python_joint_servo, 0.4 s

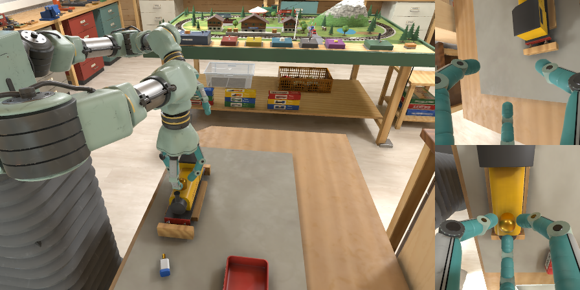R joints 99 8 -100 88 -111 98 -101, 491 26 117, 0 0 -100, 86 -51 0, 29, tips 0 -24 146, 19 11 146, -19 11 146. L joints 60 70 -51 125 -116 71 -133, 490 250 180, 49 -49 -72, -87 -36 -34, 83, tips 0 50 147, 43 -25 147, -42 -24 147. Torso joints 318. Base. Camera 660 -509 574, -13 83 -55, 99 14 -1
right.servo_j([1.721, 0.142, -1.747, 1.535, -1.938, 1.711, -1.757])
right.gripper.move(0.029)
right.move_thumb(0.000, -0.024, 0.146)
right.move_index(0.019, 0.011, 0.146)
right.move_middle(-0.019, 0.011, 0.146)
left.servo_j([1.045, 1.227, -0.885, 2.174, -2.033, 1.242, -2.328])
left.gripper.move(0.083)
left.move_thumb(0.000, 0.050, 0.147)
left.move_index(0.043, -0.025, 0.147)
left.move_middle(-0.042, -0.024, 0.147)
torso.move(0.318)
base.move(0.000, 0.000, 0.000)

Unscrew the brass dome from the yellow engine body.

right.servo_j([1.641, 0.153, -1.632, 1.537, -2.082, 1.841, -0.663])
right.gripper.move(0.031)
right.move_thumb(0.000, -0.023, 0.146)
right.move_index(0.020, 0.012, 0.146)
right.move_middle(-0.021, 0.012, 0.147)
left.servo_j([1.043, 1.227, -0.886, 2.174, -2.033, 1.239, -2.327])
left.move_index(0.043, -0.025, 0.146)
left.move_middle(-0.042, -0.025, 0.147)
